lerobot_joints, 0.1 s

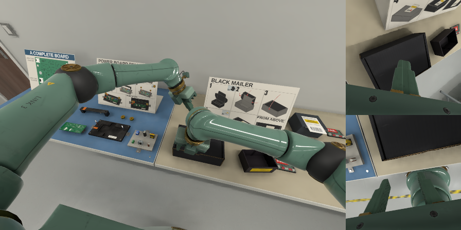R joints 68 14 -84 103 90 -101 119, 394 31 151, 14 17 -98, -1 -99 -17, 50. L joints 88 19 -99 63 134 -67 24, 567 36 206, 2 -51 -86, -49 -76 43, 0. Torso joints 444. Base. Camera 112 19 633, 68 16 -72, 23 -97 0
{"right_j1.pos": 67.6, "right_j2.pos": 14.3, "right_j3.pos": -84.5, "right_j4.pos": 102.8, "right_j5.pos": 89.5, "right_j6.pos": -101.3, "right_j7.pos": 119.0, "right_grip.pos": 46, "left_j1.pos": 88.1, "left_j2.pos": 19.2, "left_j3.pos": -99.4, "left_j4.pos": 63.1, "left_j5.pos": 133.7, "left_j6.pos": -67.4, "left_j7.pos": 24.3, "left_grip.pos": 0, "t1.pos": 443.9, "forward.pos": 0.0, "left.pos": 0.0, "turn_left.pos": 0.0}

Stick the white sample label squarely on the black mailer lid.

{"right_j1.pos": 67.6, "right_j2.pos": 14.5, "right_j3.pos": -84.4, "right_j4.pos": 102.8, "right_j5.pos": 89.5, "right_j6.pos": -101.2, "right_j7.pos": 118.9, "right_grip.pos": 46, "left_j1.pos": 88.1, "left_j2.pos": 19.0, "left_j3.pos": -99.4, "left_j4.pos": 62.9, "left_j5.pos": 133.8, "left_j6.pos": -67.5, "left_j7.pos": 24.3, "left_grip.pos": 0, "t1.pos": 443.8, "forward.pos": 11.8, "left.pos": -9.9, "turn_left.pos": 0.0}
